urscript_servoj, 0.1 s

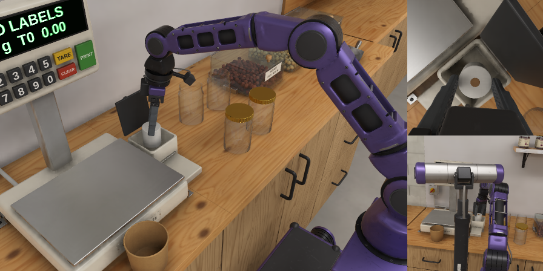R joints -1 41 16 66 -5 64 -31, 649 140 998, 13 13 -98, 71 -71 0, 51. Torso joints 75. Camera 14 691 1605, 50 -61 -61, -77 -64 0
servoj([-0.0228, 0.7222, 0.2794, 1.1598, -0.0915, 1.1198, -0.5342])
rq_move(93)
set_torso([0.075])

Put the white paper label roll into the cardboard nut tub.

servoj([-0.0005, 0.6355, 0.3089, 1.1867, -0.0485, 1.1205, -0.5397])
rq_move(124)
